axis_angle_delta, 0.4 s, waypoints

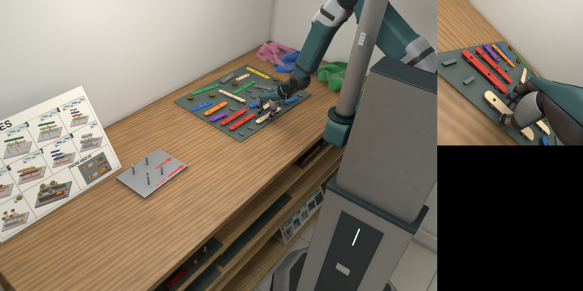R 107 524 25, 3 0 -100, 8 100 0, 18, tips 15 31 125, 24 64 126, 7 63 126. Base. Camera -1017 -126 924, 60 48 -64, 64 -77 3

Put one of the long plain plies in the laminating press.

rotation: 0.30 -0.58 -0.75 0.2; gripper: 0.0; thumb: 0.1 2.0 -0.7; index: -0.1 -0.9 -0.3; middle: -0.1 -0.9 -0.4
base: 0.0 0.0 0.0
